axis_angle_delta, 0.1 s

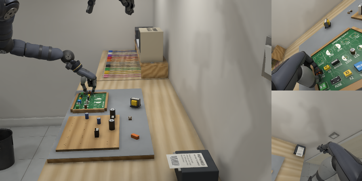R 591 12 528, 0 0 -100, 100 0 0, 96, tips 15 -12 123, 21 106 124, 4 106 125, -13 107 122, -28 104 102. L 231 610 49, 1 -1 -100, -94 -33 0, 5, tips 15 -31 124, 16 -58 126, 7 -44 67, -10 -42 59, -22 -40 53. Camera 878 -752 585, -26 91 -34, 96 27 -2

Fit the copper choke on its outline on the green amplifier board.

right position: 0.0 0.0 0.0
left position: 0.0 0.0 -0.1; gripper: 0.9; thumb: 0.0 0.1 0.0; index: 0.0 -0.3 0.0; middle: 0.0 0.0 0.1; ring: 0.0 0.1 0.1; little: 0.1 0.0 0.1
